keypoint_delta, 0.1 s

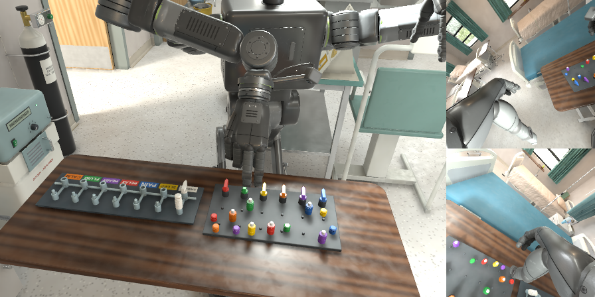R 61 424 529, 0 100 0, -19 0 -98, 42, tips 15 17 125, 24 73 126, 6 75 125, -10 40 66, -21 39 60. L 442 250 742, 0 100 0, -9 0 100, 96, tips 15 12 123, 21 -106 124, 4 -106 125, -13 -107 122, -28 -104 102. Base. Camera 1476, 0 57 82, 100 0 0

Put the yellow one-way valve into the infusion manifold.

R500527500487500495513500506t500503500i500497500m500495500r500500500l500500500 L500500500 B500500500
